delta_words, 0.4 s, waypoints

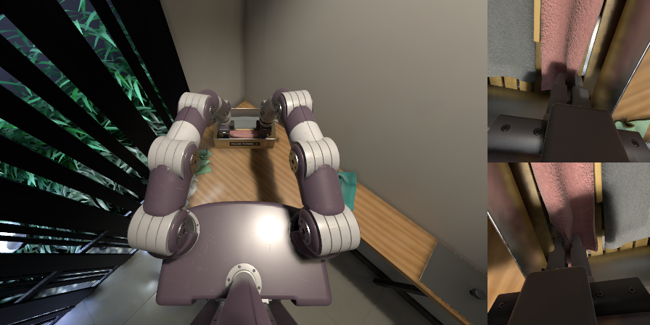R 106 799 571, -1 100 8, 0 -8 100, 12. L -91 799 569, 1 100 8, -1 8 -100, 11. Base. Head 0 63. Camera 1656, 0 89 45, 100 0 0

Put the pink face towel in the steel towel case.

R down 14 near 11 tipnear 4 tipright 1 close 11 L down 14 near 11 tipnear 4 tipleft 1 close 11 B500500500
